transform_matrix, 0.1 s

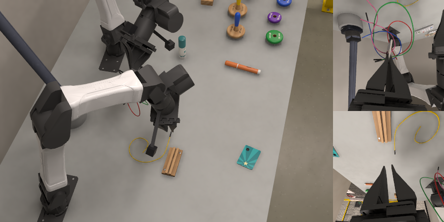R 338 -53 113, 9 34 -94, -99 -8 -12, 14. L 210 65 203, -35 -75 -56, 74 -59 33, 2. Camera 544 -771 1278, -16 55 -82, 97 23 -4
right matrix: 0.113 -0.990 0.085 0.338 -0.937 -0.078 0.340 -0.053 -0.330 -0.118 -0.937 0.113; gripper: 0.014
left matrix: 0.578 0.735 -0.353 0.210 0.295 -0.592 -0.750 0.065 -0.761 0.330 -0.559 0.203; gripper: 0.002

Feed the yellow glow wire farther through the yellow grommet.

right matrix: 0.047 -0.994 0.098 0.331 -0.972 -0.023 0.233 -0.034 -0.229 -0.106 -0.968 0.103
left matrix: 0.578 0.734 -0.356 0.209 0.294 -0.595 -0.748 0.066 -0.761 0.328 -0.559 0.203; gripper: 0.000
